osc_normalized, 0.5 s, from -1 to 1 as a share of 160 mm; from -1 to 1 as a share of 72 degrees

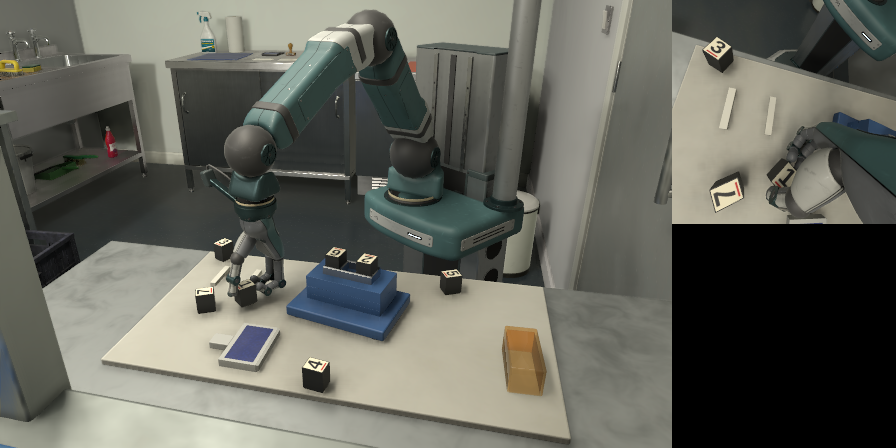R 604 156 866, 60 4 -80, -80 -6 -60, 22, tips 14 32 124, 23 68 95, 5 70 100. Base. Camera 915 849 1321, -54 -73 -41, -80 60 -2

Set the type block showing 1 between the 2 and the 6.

[-0.130, 0.089, 0.361, 0.001, -0.004, -0.302, 0.86, 0.000, 0.000, 0.000, 0.000, 0.000, 0.000, 0.000, 0.000, 0.000, 0.000, 0.000, 0.000]
